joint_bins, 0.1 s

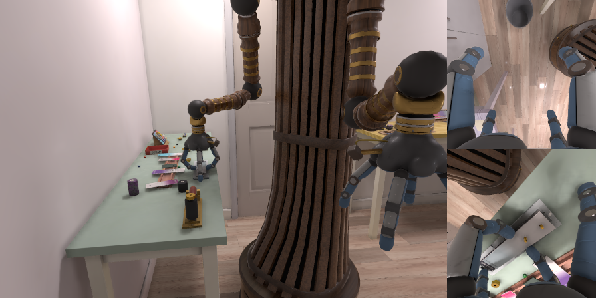R joints -25 -33 26 119 14 -89 45, 308 -345 16, 0 -1 -100, 72 -69 0, 40, tips 0 -32 161, 137 0 164, 0 28 161, -138 0 164. L joints 23 4 5 109 0 -114 61, 492 466 146, 0 0 -100, 0 -100 0, 195, tips 0 110 179, 110 0 179, 0 -110 179, -110 0 179. Torso joints 567. Base. Camera 1095 537 445, -70 -65 -27, -67 74 -4

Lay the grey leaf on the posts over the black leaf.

128 128 128 128 128 128 128 57 128 127 129 128 128 128 128 128 128 128 128 128 128 128 128 128 128 128 128 255 128 128 128 128 128 128 128 128 128 128 128 128 128 128 128 128
